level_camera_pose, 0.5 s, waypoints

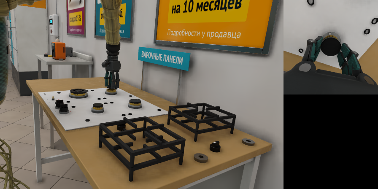R -162 283 1321, 0 100 0, -64 0 76, 57. Base. Camera 344, 2 24 97, 100 -7 0
R460571580500600500436500576057 B500500500

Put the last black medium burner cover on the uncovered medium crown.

R459572580500600500435500576048 B500500501
